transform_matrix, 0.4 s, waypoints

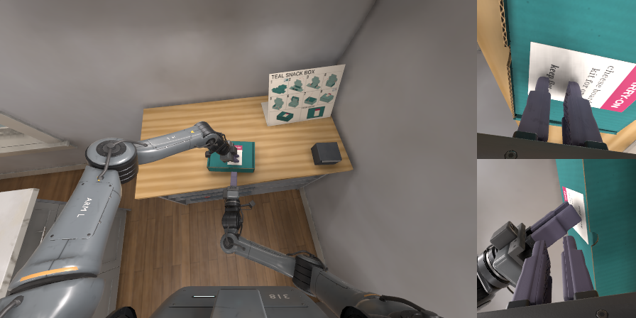R 420 21 130, 98 -3 -18, -18 1 -98, 16. L 524 13 92, -1 -42 -91, 100 -3 0, 18. Base. Head 0 69. Camera 216 0 875, 36 0 -93, 0 -100 0
right matrix: -0.033 -0.176 0.984 0.420 -0.999 0.007 -0.033 0.021 -0.001 -0.984 -0.176 0.130; gripper: 0.016
left matrix: 0.030 0.999 -0.015 0.524 0.905 -0.033 -0.423 0.013 -0.424 -0.001 -0.906 0.092; gripper: 0.018
base: 0.000 0.000 0.000
head: -0.001 1.199

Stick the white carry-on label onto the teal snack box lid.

right matrix: -0.034 -0.176 0.984 0.405 -0.999 -0.001 -0.035 -0.003 0.007 -0.984 -0.176 0.150; gripper: 0.056
left matrix: 0.028 0.999 -0.014 0.524 0.906 -0.032 -0.422 0.019 -0.422 -0.001 -0.907 0.129; gripper: 0.058
